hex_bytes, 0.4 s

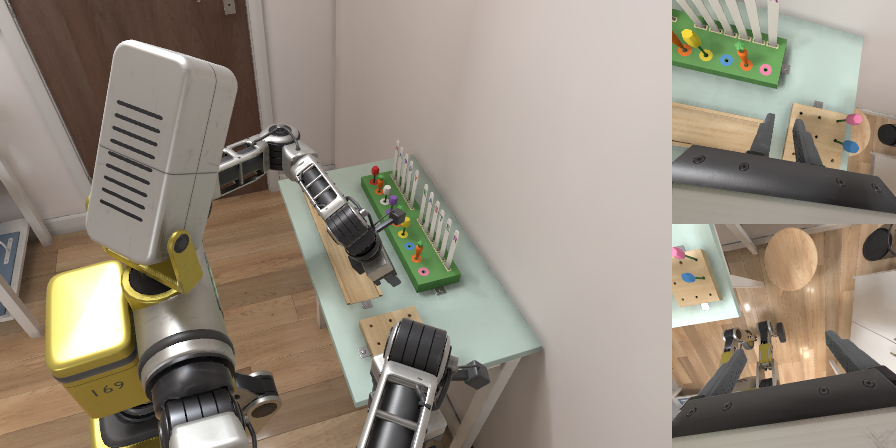R 92 685 268, 0 100 0, 37 0 -93, 110. L 123 818 640, 47 87 15, 30 1 -95, 27. Base. Camera 947, 1 72 69, 100 -1 0

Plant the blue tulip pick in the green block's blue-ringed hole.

80080080080080080000070FCBF7B8800800800C21800800800
